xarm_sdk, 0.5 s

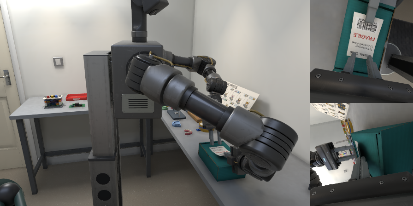R 449 -84 92, -14 93 -34, 6 -33 -94, 0. L 433 21 98, 5 -34 -94, -99 -15 0, 30. Base. Camera 75 -910 624, 5 95 -32, 100 -5 0
right.set_servo_cartesian([449.5, -83.7, 92.3, -109.8, -0.3, 8.9])
right.set_gripper_position(0)
left.set_servo_cartesian([432.7, 21.2, 98.0, 180.0, -20.2, -81.4])
left.set_gripper_position(232)
base.move(0.0, 0.0, 0.0)

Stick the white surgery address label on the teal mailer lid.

right.set_servo_cartesian([449.7, -84.3, 92.7, -109.8, -0.3, 8.9])
right.set_gripper_position(109)
left.set_servo_cartesian([433.8, 17.7, 82.4, 179.9, -20.2, -81.4])
